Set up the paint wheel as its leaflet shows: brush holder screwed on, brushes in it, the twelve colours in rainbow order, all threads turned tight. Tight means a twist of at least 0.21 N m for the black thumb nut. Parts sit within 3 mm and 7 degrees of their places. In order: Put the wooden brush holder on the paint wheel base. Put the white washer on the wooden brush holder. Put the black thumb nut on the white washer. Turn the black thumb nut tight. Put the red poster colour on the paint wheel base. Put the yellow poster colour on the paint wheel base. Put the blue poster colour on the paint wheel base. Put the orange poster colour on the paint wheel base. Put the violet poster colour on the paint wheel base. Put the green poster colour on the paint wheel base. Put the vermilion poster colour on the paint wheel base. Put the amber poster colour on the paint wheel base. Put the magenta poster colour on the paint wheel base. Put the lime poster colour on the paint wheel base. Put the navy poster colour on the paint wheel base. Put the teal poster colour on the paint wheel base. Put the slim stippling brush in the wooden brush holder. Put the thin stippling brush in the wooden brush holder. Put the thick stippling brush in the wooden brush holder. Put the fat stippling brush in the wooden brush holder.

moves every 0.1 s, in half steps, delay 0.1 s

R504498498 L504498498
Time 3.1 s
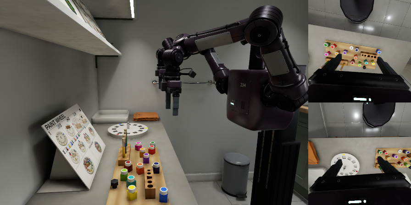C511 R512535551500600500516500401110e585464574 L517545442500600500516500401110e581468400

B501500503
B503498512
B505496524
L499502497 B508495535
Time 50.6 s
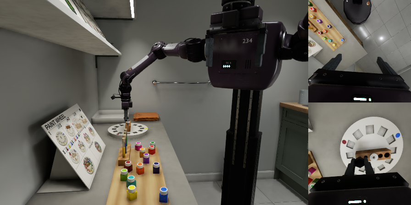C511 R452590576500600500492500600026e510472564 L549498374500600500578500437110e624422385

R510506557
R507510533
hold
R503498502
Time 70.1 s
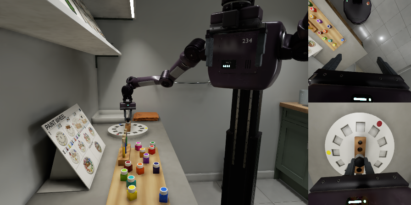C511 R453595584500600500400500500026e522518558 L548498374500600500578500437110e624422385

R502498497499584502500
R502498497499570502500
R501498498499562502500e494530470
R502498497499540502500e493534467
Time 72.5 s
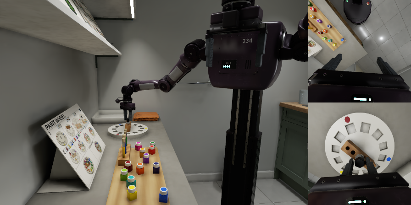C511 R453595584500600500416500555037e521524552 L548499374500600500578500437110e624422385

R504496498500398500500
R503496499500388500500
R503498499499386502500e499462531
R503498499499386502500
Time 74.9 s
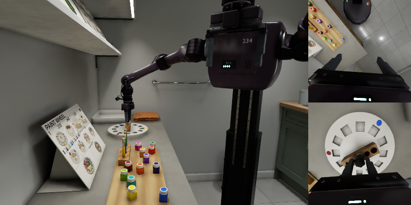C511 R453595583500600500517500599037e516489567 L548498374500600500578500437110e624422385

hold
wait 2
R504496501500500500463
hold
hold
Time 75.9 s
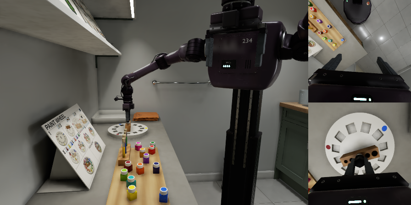C511 R453595584500600500512500599026e516489567 L548498374500600500578500437110e624422385

R504498498500568500500
R504498498500602500500e508532498
R504498498500614500500
R504498498500616500500
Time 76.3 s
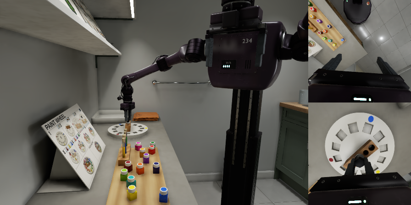C511 R453595584500600500571500571026e518494567 L548499374500600500578500437110e624422385

R504498498500614500500
R504498498500614500500e501536491
R502498497500614500500
R502498497498614499500
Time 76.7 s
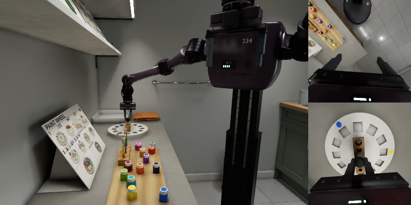C511 R453595584500600500600500491026e520501566 L548498374500600500578500437110e624422385

R502498497498614499500
R502498497498614499500
R502498497498614499500e498530484
R502498497498614499500
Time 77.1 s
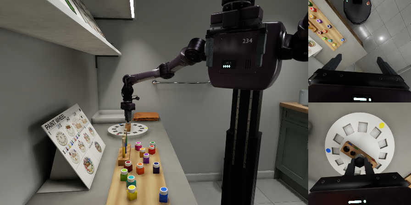C511 R453595584500600500557500418026e521507565 L548499374500600500578500437110e624422385

R502498497498614499500
R502498497497614501500
R502498497497614501500
R502498497497614501500
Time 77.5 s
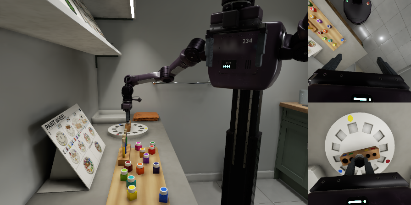C511 R453595584500600501473501404026e522511562 L548498374500600500578500437110e624422385

R502498497497614501500
R502498497497614501500
R502498497497614501500e496524481
R502498497499614502500
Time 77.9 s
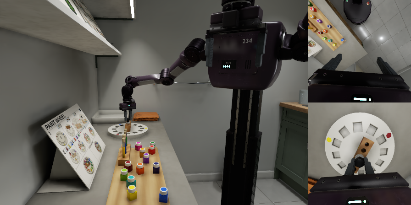C511 R453595584501600501409501459026e522516559 L548499374500600500578500437110e624422385

R502498497499614502500
R502498497499606502500
R502498497499588502500
R502498497499572502500
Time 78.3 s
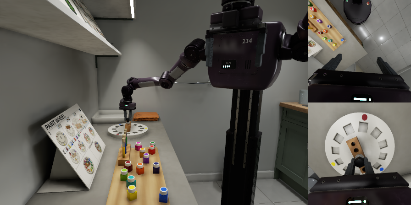C511 R453595584501600500406501535026e521520556 L548498374500600500578500437110e624422385

R501498498499562502500
R502498497499538502500
R502498497499514502500
hold
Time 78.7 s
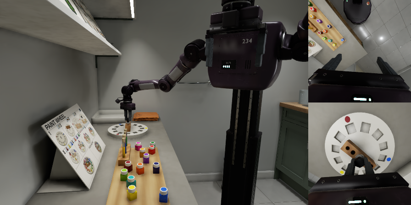C511 R453595584501600500421501562026e521524552 L548498374500600500578500437110e624422385

hold
R503498499500500500500
hold
hold
hold
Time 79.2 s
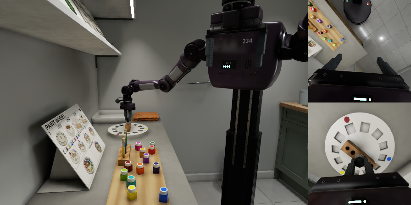C511 R453595584501600500422501562026e521524552 L549499374500600500578500437110e624422385

R503498499500500500500
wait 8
R503498499500500500511
hold
hold
hold
hold
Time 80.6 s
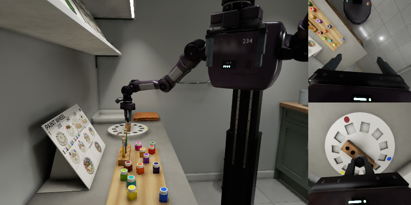C511 R453595584501600500422501562034e520524552 L549499374500600500578500437110e624422386

hold
R503498499499476502500
R503498499499430502500
R503496499501398503500
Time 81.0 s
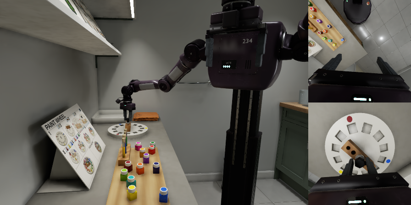C511 R452595583501600500409501541037e521523553 L548499374500600500578500437110e624422386

R503496499501388503500
R503498499500386500500e499470523
R503498499500386500500
R504498501500388500500
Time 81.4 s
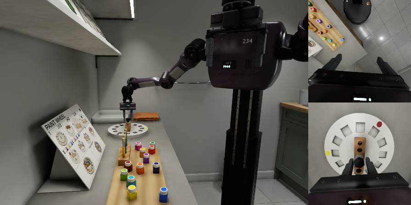C511 R453595583500600500410500457037e522518558 L549498374500600500578500437110e624422386

R503498499500388500500
R503496499500386500500
R504496501500386500500
R503496499499386502500
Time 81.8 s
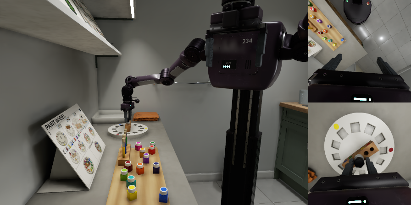C511 R453595583500600500475500403037e522513561 L548499374500600500578500437110e624422386

R503498499499388502500
R503498499500388500500
R504498501500386500500e492482504
R504496501502386501500
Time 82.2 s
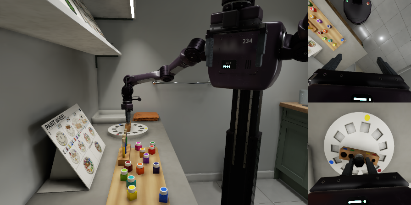C511 R453595583500600500558500419037e521508564 L548499374500600500578500437110e624422386

R503496499502388501500
R503498499500388500500
R502498501499386502500
R504498501499386502500e492478504
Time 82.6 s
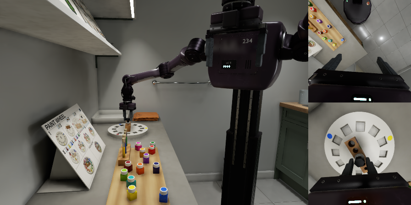C511 R452595583500600500600500492037e520502566 L549499374500600500578500437110e624422385

R504498501500388500500
R503496499502386501500
R503496499502386501500e491474503
R504498501500388500500
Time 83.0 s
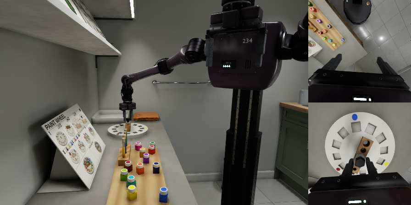C511 R453595583500600500570500571037e518497567 L548499374500600500578500437110e624422385

R503498499499388502500
R504496501499408502500
R504496501500454500500
hold
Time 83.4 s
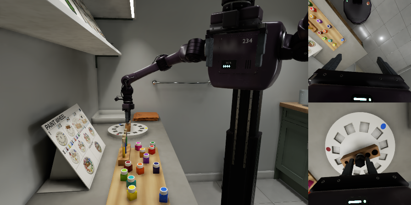C511 R453595583500600500514500599037e516491567 L548499374500600500578500437110e624422385

R503498499
hold
R503498499500500500463
hold
hold
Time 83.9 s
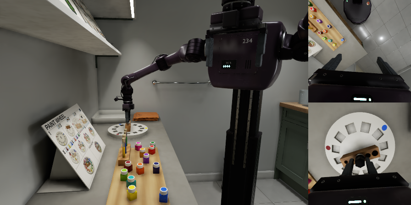C511 R452595583500600500513500599037e516491567 L548499374500600500578500437110e624422385

hold
hold
hold
R504496498499518502500e503514499
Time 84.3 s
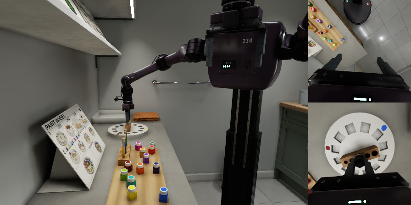C511 R452595584500600500514500599026e516491567 L548498374500600500578500437110e624422385

R504496498499556502500
R504496498500586500500
R504496498500594500500
R504496498500596500500e504530493
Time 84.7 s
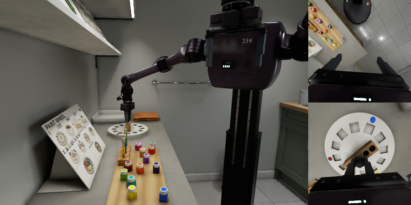C511 R453595584500600500564500577026e518496567 L548498374500600500578500437110e624422385

R504496498500596500500
R504496498500596500500
R504496498500596500500
R502496497500594500500
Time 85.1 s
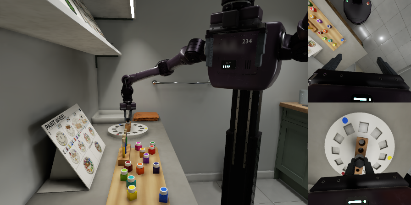C511 R453595584500600500599500514026e520501566 L548498374500600500578500437110e624422386

R502496497500594500500e501526488
R502496497500594500500
R502496497500594500500
R502496497500596500500
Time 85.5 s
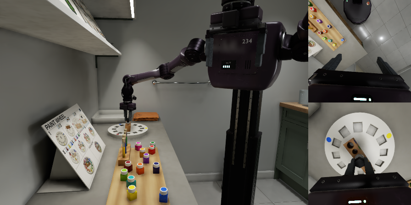C511 R453595584500600500584500446026e521506565 L548498374500600500578500437110e624422386

R502496497500596500500
R502496497497584501500
R502496497497564501500
R502496497499550502500
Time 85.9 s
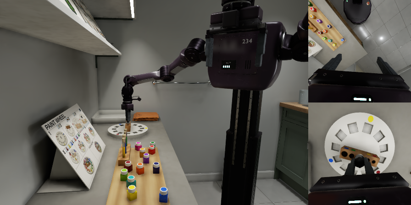C511 R453596584500600500536500407026e522509563 L548499374500600500578500437110e624422386

R502496497499544502500e494512491
R502496497497538501500
R502496497499526502500
R502496497499518502500
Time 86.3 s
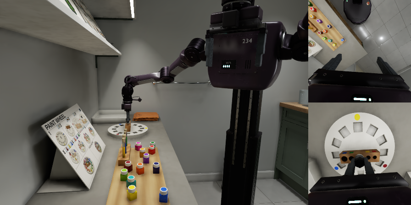C511 R453596584500600500509500400026e522511562 L548499374500600500578500437110e624422385

R502496497497514501500
R502496497497514501500
R502496497499514502500
R502496497499520502500
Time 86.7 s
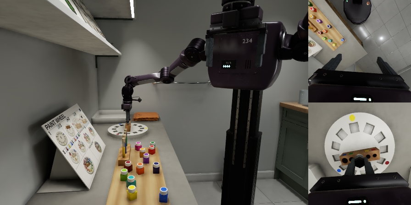C511 R453596584500600500497500400026e522512562 L548499374500600500578500437110e624422385

R502496497497532501500
R502496497497540501500
R502496497499542502500
R502496497497544501500
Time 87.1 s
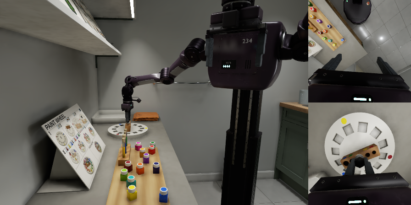C511 R453596584500600501470501405026e522513561 L548499374500600500578500437110e624422385

R502496497497544501500
R502496497499544502500
R502496497499544502500
R502496497497544501500
